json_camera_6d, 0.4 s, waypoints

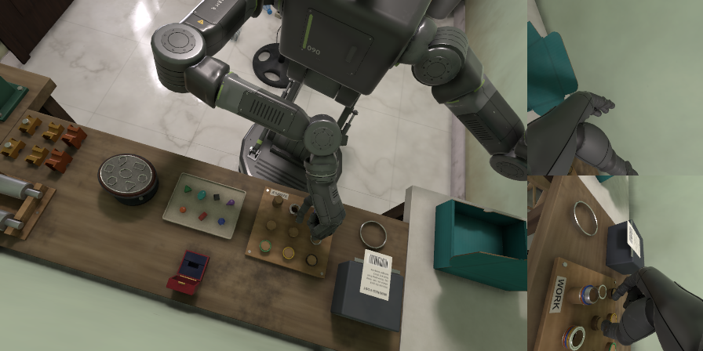R 102 117 647, -44 65 62, 67 70 -25, 21, tips 15 22 125, 15 72 126, 7 44 74, -10 40 66, -22 39 59. L 393 1 372, -85 39 -35, -39 -92 -7, 96, tips 15 12 123, 21 -106 124, 4 -106 125, -13 -107 122, -28 -104 102. Camera 685, 9 -38 -92
{"right": {"position": [0.102, 0.117, 0.647], "rotation": [0.594, -0.308, 0.743, 0.671, 0.699, -0.247], "gripper": 0.021, "thumb": [0.015, 0.022, 0.125], "index": [0.015, 0.072, 0.126], "middle": [0.007, 0.044, 0.074], "ring": [-0.010, 0.040, 0.066], "little": [-0.022, 0.039, 0.059]}, "left": {"position": [0.393, 0.001, 0.372], "rotation": [0.353, -0.078, -0.932, -0.395, -0.916, -0.073], "gripper": 0.096, "thumb": [0.015, 0.012, 0.123], "index": [0.021, -0.106, 0.124], "middle": [0.004, -0.106, 0.125], "ring": [-0.013, -0.107, 0.122], "little": [-0.028, -0.104, 0.102]}}

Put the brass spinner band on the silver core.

{"right": {"position": [0.059, 0.173, 0.649], "rotation": [0.584, -0.296, 0.756, 0.671, 0.700, -0.245], "gripper": 0.022, "thumb": [0.015, 0.021, 0.125], "index": [0.015, 0.072, 0.126], "middle": [0.007, 0.043, 0.073], "ring": [-0.010, 0.040, 0.066], "little": [-0.021, 0.039, 0.060]}, "left": {"position": [0.393, 0.002, 0.372], "rotation": [0.352, -0.078, -0.933, -0.395, -0.916, -0.072], "gripper": 0.096, "thumb": [0.015, 0.012, 0.123], "index": [0.021, -0.106, 0.124], "middle": [0.004, -0.106, 0.125], "ring": [-0.013, -0.107, 0.122], "little": [-0.028, -0.104, 0.102]}}
